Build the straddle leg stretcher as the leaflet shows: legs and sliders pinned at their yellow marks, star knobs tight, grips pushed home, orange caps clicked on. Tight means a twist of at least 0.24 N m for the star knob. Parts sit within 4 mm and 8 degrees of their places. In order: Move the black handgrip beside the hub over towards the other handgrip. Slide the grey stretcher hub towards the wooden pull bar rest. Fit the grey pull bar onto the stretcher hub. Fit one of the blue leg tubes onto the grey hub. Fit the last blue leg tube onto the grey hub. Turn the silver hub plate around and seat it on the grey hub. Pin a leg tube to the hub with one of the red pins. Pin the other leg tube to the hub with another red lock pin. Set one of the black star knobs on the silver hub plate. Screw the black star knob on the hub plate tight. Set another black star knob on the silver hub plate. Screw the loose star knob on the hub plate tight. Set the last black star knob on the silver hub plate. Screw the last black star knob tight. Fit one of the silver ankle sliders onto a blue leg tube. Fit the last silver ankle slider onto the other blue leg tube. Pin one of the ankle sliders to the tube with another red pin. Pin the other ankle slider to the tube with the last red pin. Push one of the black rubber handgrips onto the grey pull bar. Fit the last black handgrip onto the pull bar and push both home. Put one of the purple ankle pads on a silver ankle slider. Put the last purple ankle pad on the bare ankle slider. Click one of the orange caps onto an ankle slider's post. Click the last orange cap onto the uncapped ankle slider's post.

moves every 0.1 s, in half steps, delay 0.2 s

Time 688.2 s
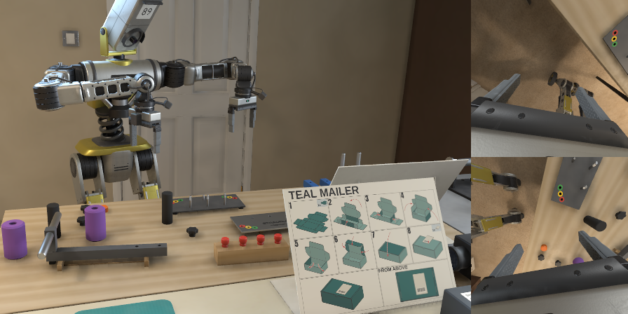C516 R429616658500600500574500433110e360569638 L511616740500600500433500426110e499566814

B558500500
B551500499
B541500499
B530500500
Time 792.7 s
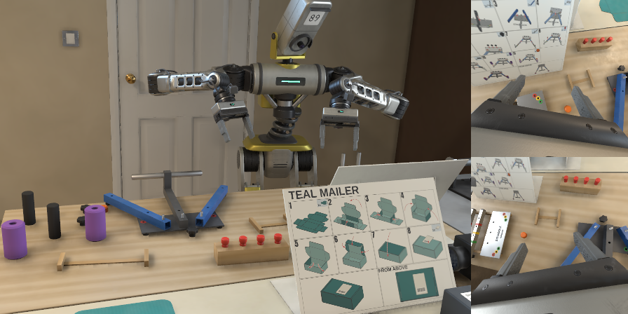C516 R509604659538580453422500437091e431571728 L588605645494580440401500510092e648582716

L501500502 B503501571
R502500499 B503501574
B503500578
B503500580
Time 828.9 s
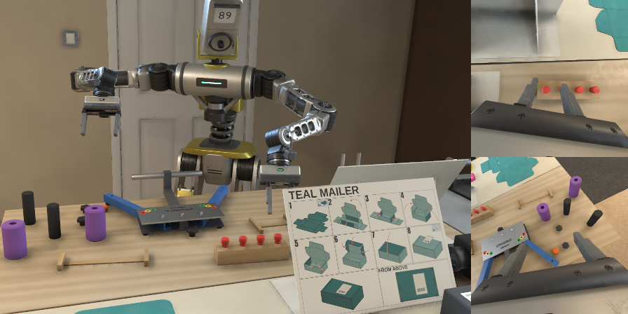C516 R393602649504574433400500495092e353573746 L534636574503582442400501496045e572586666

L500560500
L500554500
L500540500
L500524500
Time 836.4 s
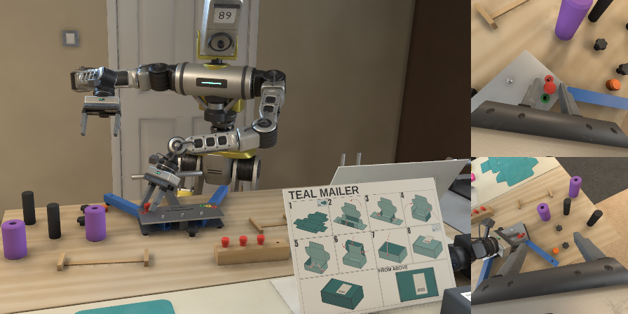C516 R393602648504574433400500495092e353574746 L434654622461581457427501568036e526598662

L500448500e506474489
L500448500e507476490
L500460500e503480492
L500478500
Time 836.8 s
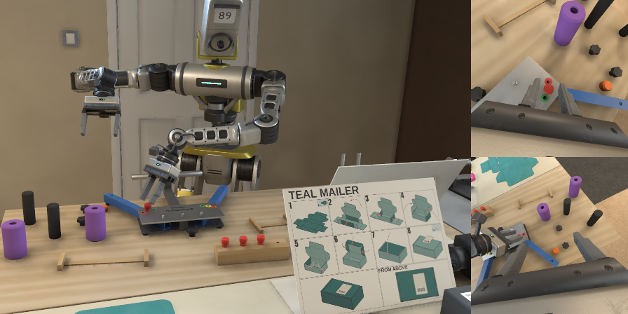C516 R393602648504574433400500495092e353574746 L435644622461581457427501568036e527593659

L498490501
hold
hold
hold
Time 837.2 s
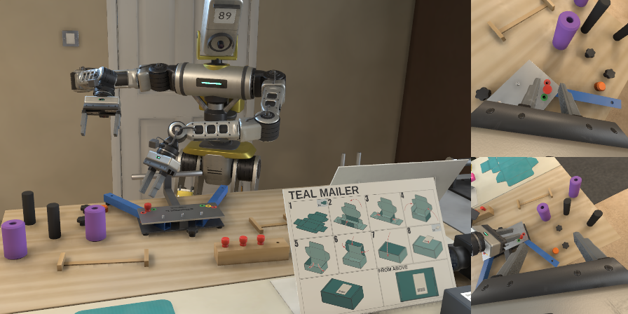C516 R393602648504574433400500495092e353574746 L434641622461581457427501568036e527592659

L516500491500496500500
L533498481502492499500
L562494463504484498500
L584490448504478498500
L602488438504474498500e564486495
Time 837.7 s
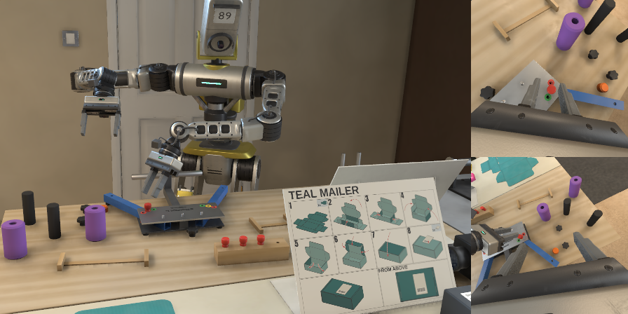C516 R393602648504574433400500495092e353574746 L439641620463582456424500565036e532592658

L607488436504472498503e565482497
L606488434504472498500e559484499
L608488433504472498503e556488503
L609488435501472497500e553490506
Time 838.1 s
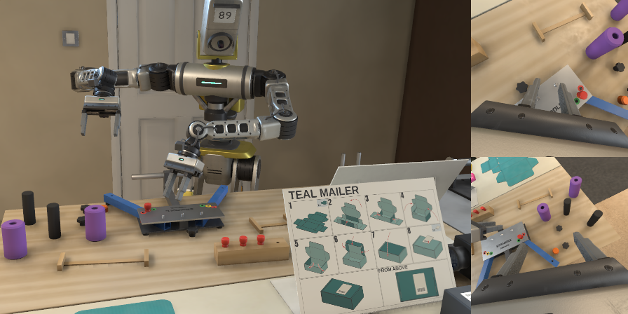C516 R393601648504574433400500495092e353573746 L459639608472583452414500551040e542589658

L609488435499472498500e547490507
L607488436499470498500e543484507
L609488435500470500500
L609488435498472501500
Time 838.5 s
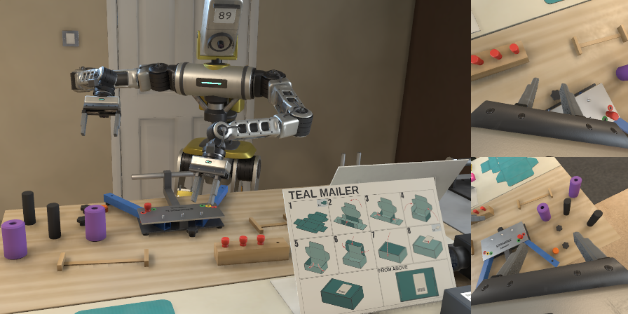C516 R393601648504574433400500495092e353574746 L482636594483584449405500532043e554587659

L607488436496472500503
L602488438496474500500
L595488443496476500500
L573490458496480500500
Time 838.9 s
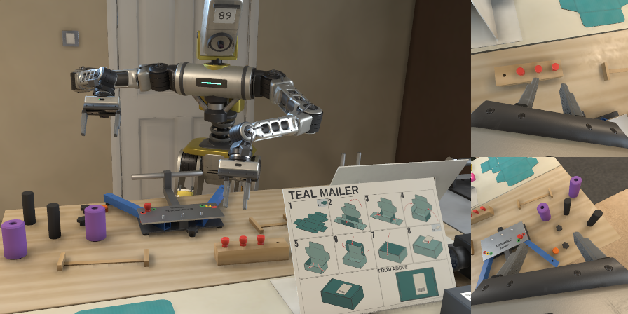C516 R393602648504574433400500495092e353574746 L509633579496583445400500508046e562584661

L543494474497488499500
L518496487e498490496
hold
hold
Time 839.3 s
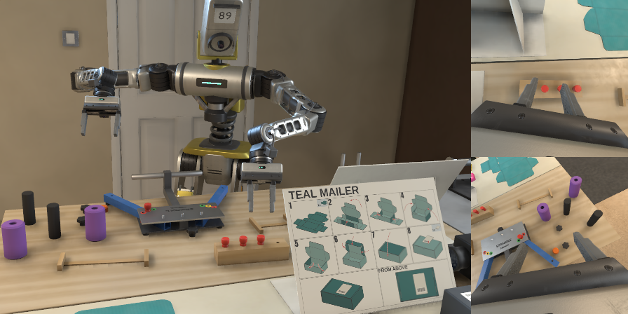C516 R393602648504574433400500495092e353574746 L522631572502582443400500496046e563584661

hold
hold
L500508500
L499518503
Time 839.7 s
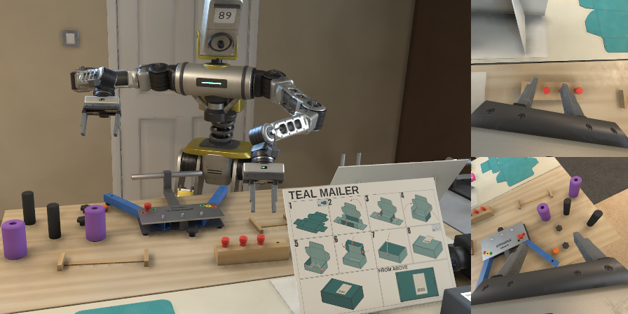C516 R393602648504574433400500495092e353574746 L522631571503582443400501496046e563583661

L497534503501498502500
L495548504
L497558503
L498560501498500501500
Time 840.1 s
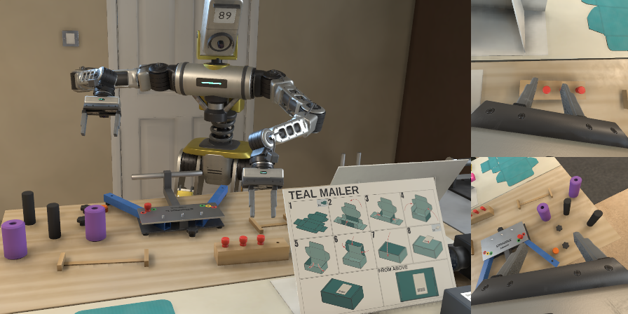C516 R393602649504574433400500495092e353574746 L522636571503582443400500495046e563584661

L500560500
L500554500
L500538500
L501524502
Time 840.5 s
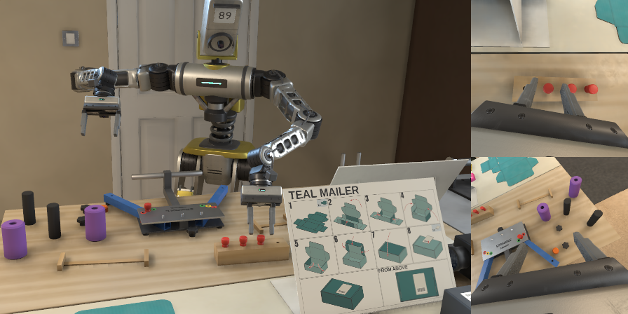C516 R393602648504574433400500495092e353574746 L522649572503582443400500495046e560590662

hold
L500504500
hold
L500500500500500500460
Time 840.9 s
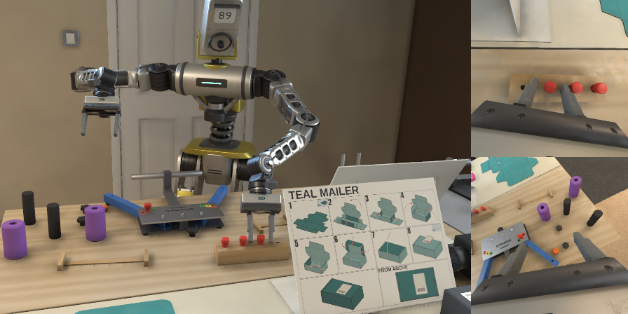C516 R393602648504574433400500495092e353574746 L522654572503582442400500495046e559593662

L498498501500500500460
L500500500500500500460
hold
L500500500
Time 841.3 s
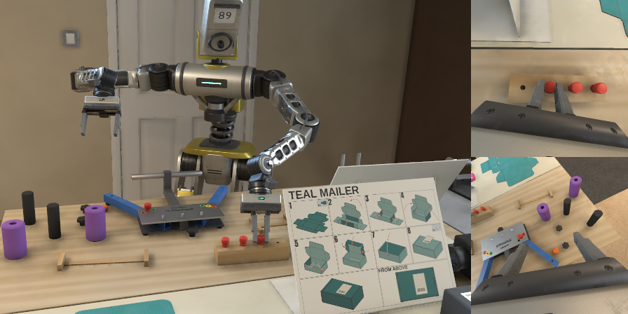C516 R393602648504574433400500495092e353574746 L522654572503582442400500495020e559593662

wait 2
L500490500
L500480500
L500462500
L499448503e515472495
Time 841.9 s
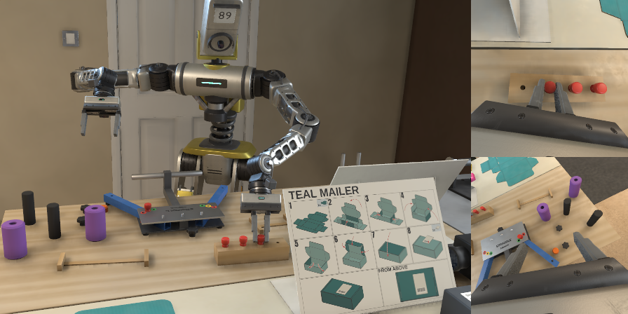C516 R393602648504574433400500495092e353574746 L522653572503582442400500495020e559593662

L490438518502506499500
L477438537504516498500
L459452565505524498500
L446468588506532499500
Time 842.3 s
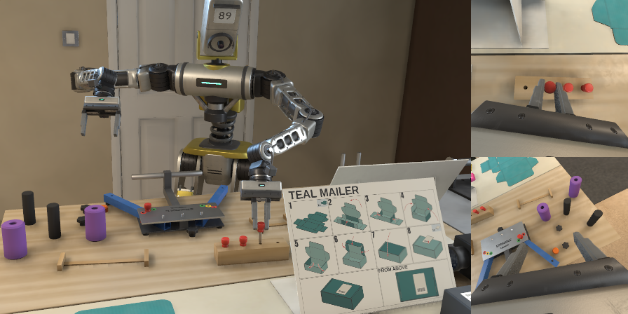C516 R393602648504574433400500495092e353574746 L521643573502582443400500497020e563588662

L439480603504536500500
L438486605504536500500e531492515
L436490606504534498500e523492512
L434492607502536499500
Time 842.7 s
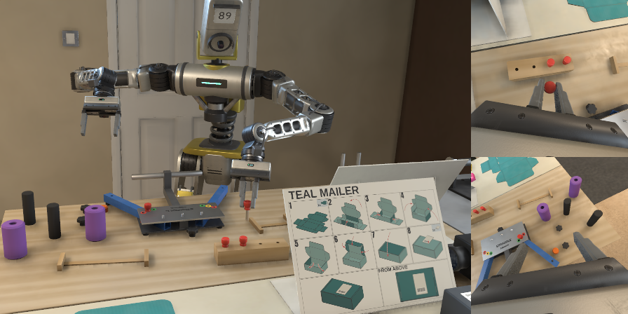C516 R393602648504574433400500495092e353574746 L508634593488584447402500522020e573585666

L434498607501536502500
L436500606499536503500
L436504606497536503500
L436510602496534502500
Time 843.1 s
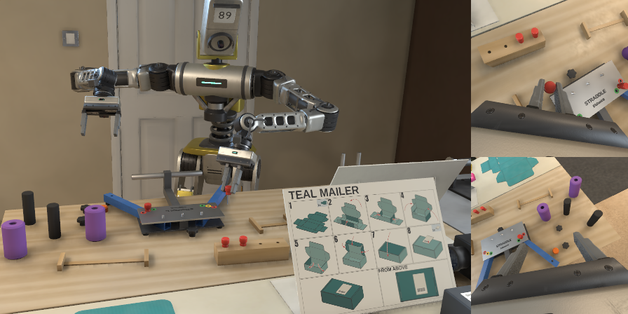C516 R393602648504574433400500495092e353573746 L496633613477584451410500543020e575585668

L449526581496528502500e488516497
L466540555499520503500
L484536527499512503500
L495526509
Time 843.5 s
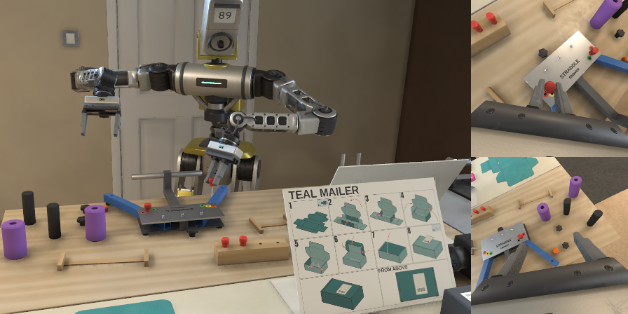C516 R393602649504574433400500495092e353574746 L483635634464582456423501564020e574588668

L500514500500500500500
L500504500
hold
hold
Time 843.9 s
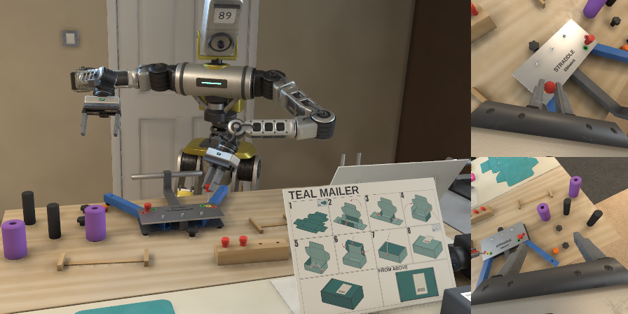C516 R393602648504574433400500495092e353574746 L481641637461582458426500568020e574591669

hold
L503504503
L505510506499500503500
L504514505
L502514499
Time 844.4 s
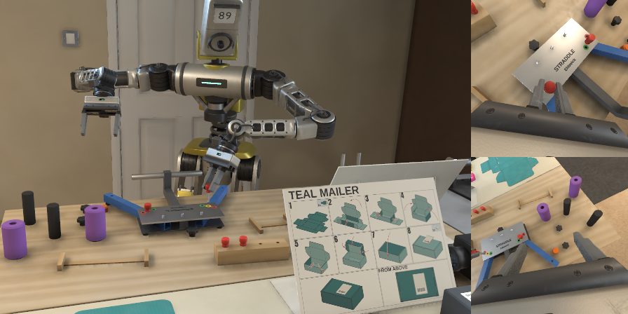C516 R393602648504574433400500495092e353574746 L481642638461582457426500567020e574591669

L498512495
L495510494
L497510497
L500510500
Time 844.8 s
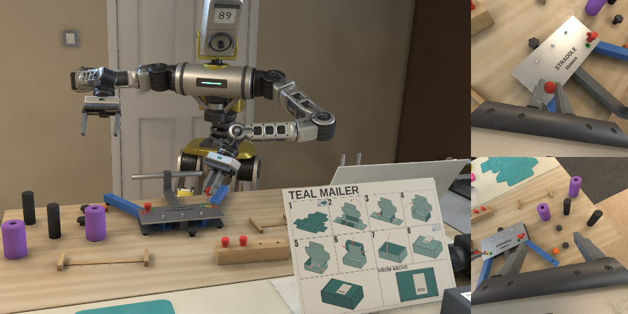C516 R393602648504574433400500495092e353574746 L481645637461581457426500567020e574593670

hold
hold
L500500500
hold
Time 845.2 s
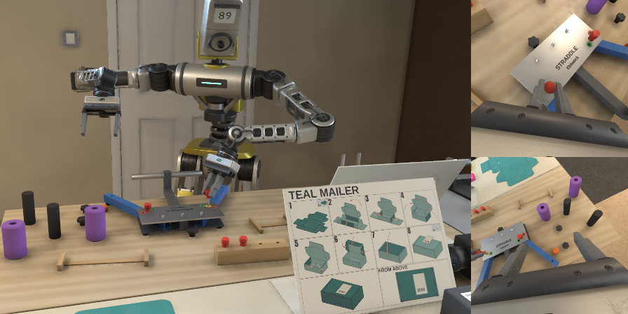C516 R393602648504574433400500495092e353574746 L481646637461581457426500567020e574594670

hold
L500510500
L500520500
L500526500
L500526500
L501524502
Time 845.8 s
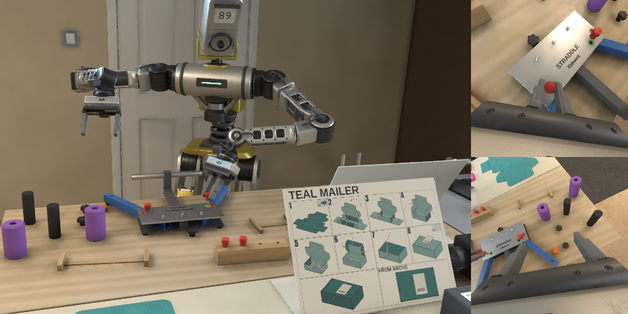C516 R393602648504574433400500495092e353574746 L481650637460581457426499567020e574595670

L501522502
L502514499
hold
hold
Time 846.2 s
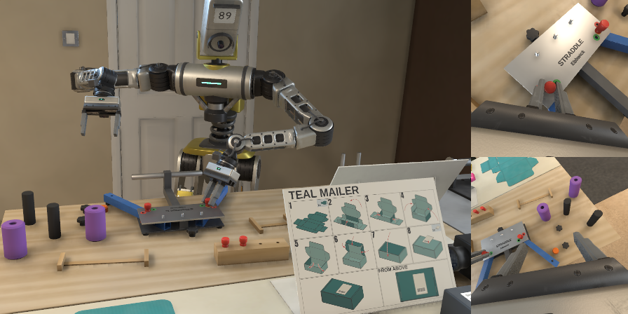C516 R393602649504574433400500495092e353574746 L481654637460581457426500567020e573598671

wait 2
L502504499499500498516
hold
L500502500
hold
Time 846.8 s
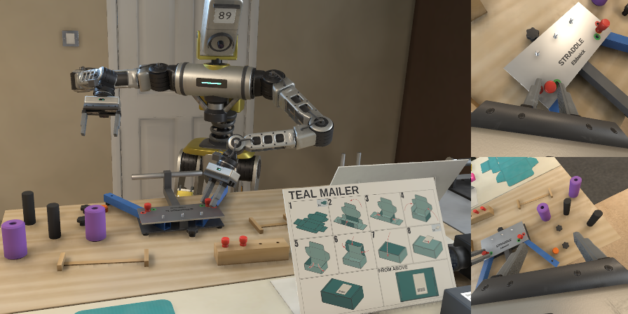C516 R393602649504574433400500495092e353574746 L481654637461581457426500568036e573598671

R499506498504504498500 L500498500
R496518495510508493500 L500488500
R490538492519518485497 L500472500
R483562488531532477500 L501454497
R478578486539542475477 L507438497502498499500e511464491
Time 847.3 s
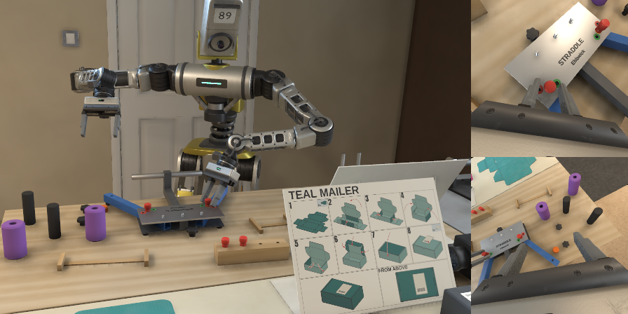C516 R392604648503577436400504499092e354575743 L481652638461581457426500567036e573597671

R477584484542548476500 L519426494502496499500e519454494
R475584485543552478481 L541420488500492500500
R475584485544554482500 L568422480500488500500
R477582484543554487500 L586426476500484500500
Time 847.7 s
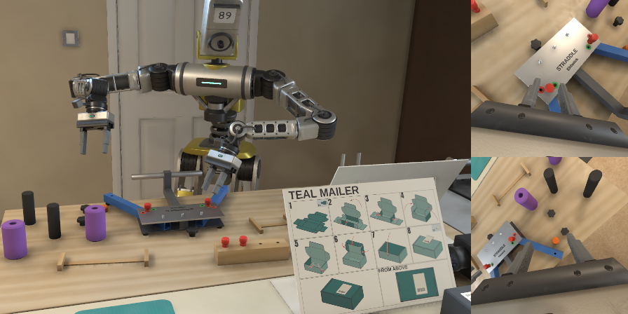C516 R388621644502592461408517534053e357581729 L484638637462581456425500566036e578588670

R478578486541554492500 L591428474500484500500
R480564489534546498500 L593432473500486500500
R486542493524530500500 L595434472500486500500
R494522496512516501500 L595436472500484500500
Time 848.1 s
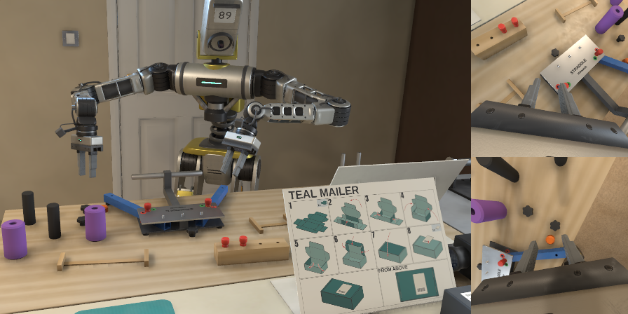C516 R383637642501599488427509568048e363585718 L500624632466581453418500558036e588580677

R497508497503508501500 L591440474500484500500
R499502498500502500500 L574452479499488498500
L551468486499492498500
R500500500 L527482492
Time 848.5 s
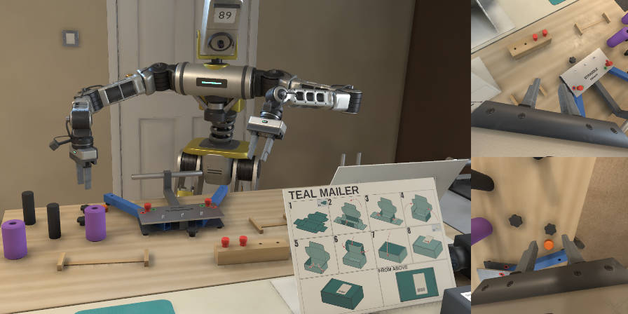C516 R381643641500600499439500580048e368588712 L523608626472581449412500547036e600572691

L511494495
hold
hold
hold
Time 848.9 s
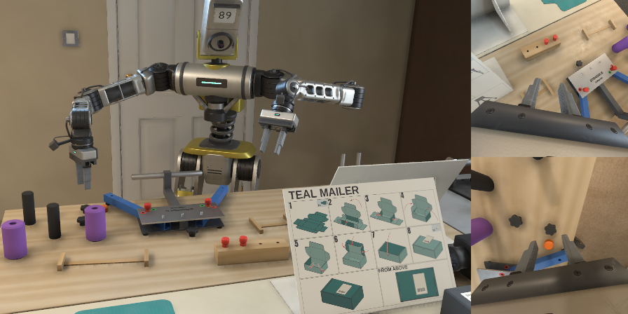C516 R381643641500600499439501579048e367588712 L528605625474581448411500545036e602571693

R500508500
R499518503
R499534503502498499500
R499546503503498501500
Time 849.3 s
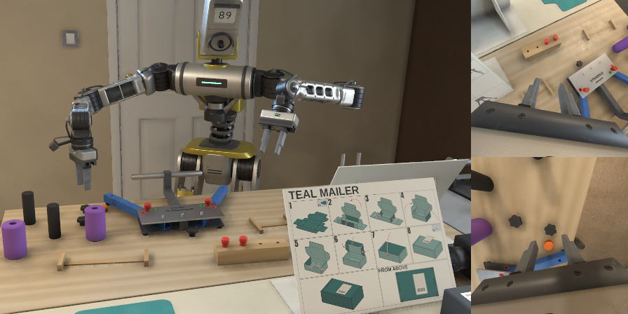C516 R381645641500600499439501579048e368588712 L528605625474581448411501545036e601571693

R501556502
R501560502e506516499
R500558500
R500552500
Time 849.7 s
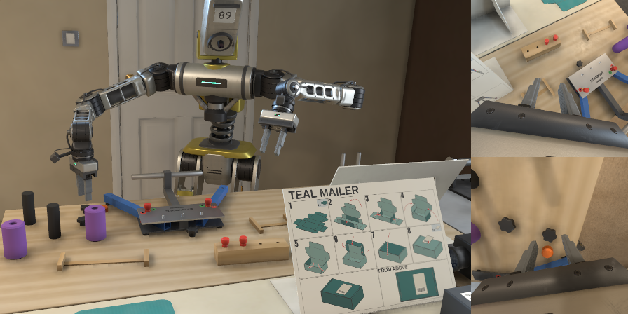C516 R381656641500600501438499579048e369592711 L528605625474581448411500545036e601571693

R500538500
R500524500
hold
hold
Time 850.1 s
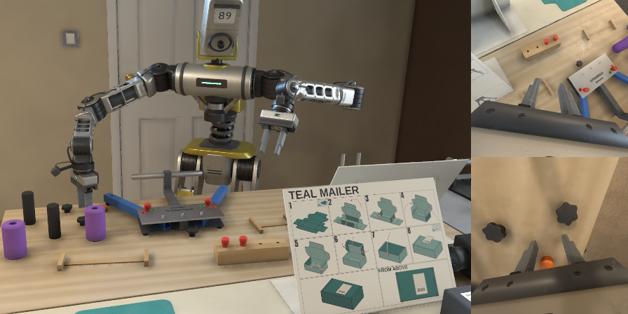C516 R381665641500600501438500579048e371595711 L528605625474581448411501545036e601571693

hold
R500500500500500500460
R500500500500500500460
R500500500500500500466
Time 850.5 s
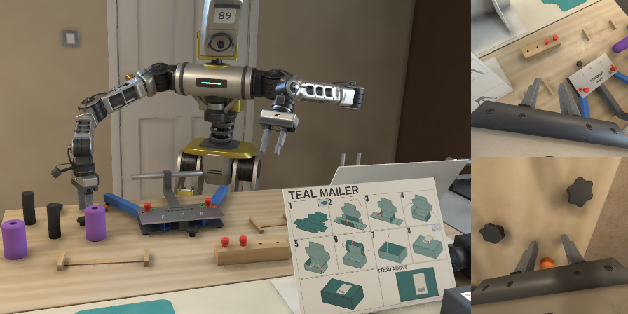C516 R381665641500600501438500579034e371595711 L528605625474581448411501545036e601571693

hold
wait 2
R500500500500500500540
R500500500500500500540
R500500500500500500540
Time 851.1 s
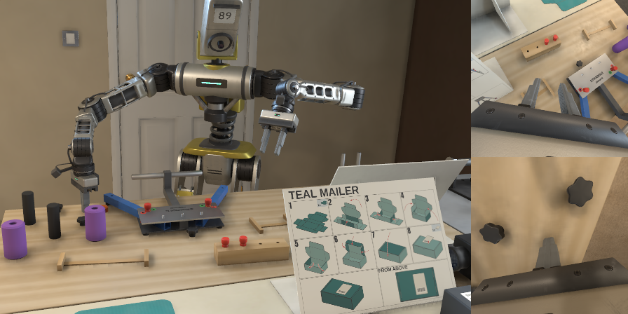C516 R381665641500600501438500579000e371595711 L528605625474581448411500545036e601571693

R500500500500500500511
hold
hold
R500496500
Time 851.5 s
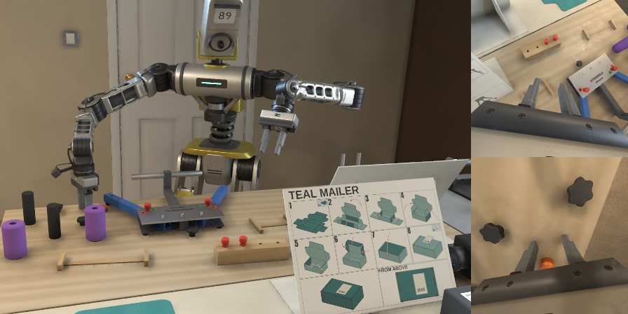C516 R381665641500600501438500579047e371595711 L528605625474581448411501545036e601571693

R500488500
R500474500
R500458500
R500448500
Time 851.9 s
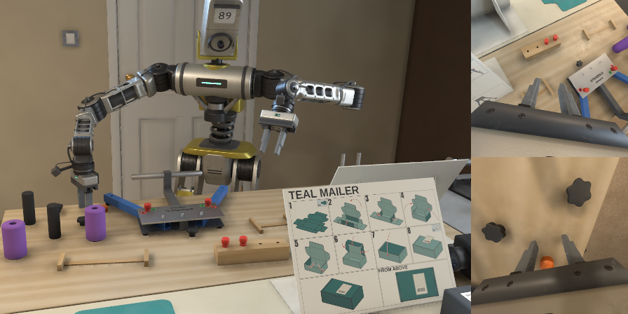C516 R381662641500600500438500579047e370594711 L528605625474581448411501545036e601571693

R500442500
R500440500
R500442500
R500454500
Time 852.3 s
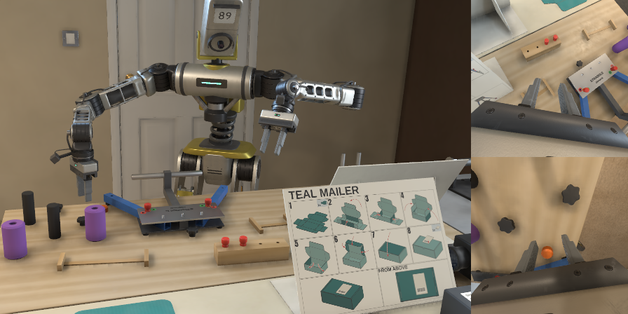C516 R381650641500600500438500579047e368590712 L528605625474581448411501545036e601571693

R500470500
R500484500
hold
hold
